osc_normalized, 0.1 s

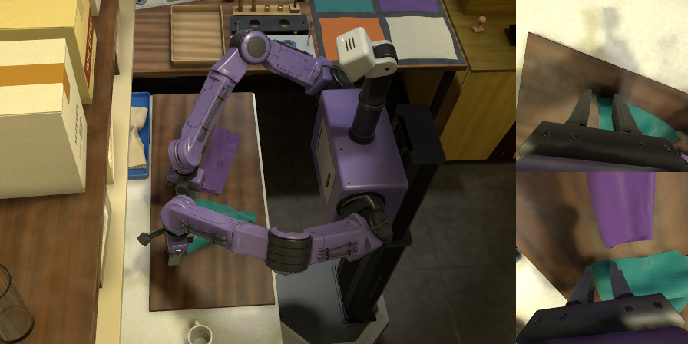R 508 -32 21, 0 0 -100, -94 33 0, 30. L 556 160 30, 14 -1 -99, 15 -99 3, 38. Base. Camera 494 979 1540, -11 -58 -81, -99 10 6

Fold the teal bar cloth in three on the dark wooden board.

[-0.002, 0.000, -0.014, 0.000, 0.000, 0.000, 0.36, -0.002, -0.001, -0.021, 0.000, 0.000, 0.000, 0.20, 0.000, 0.000, 0.000]
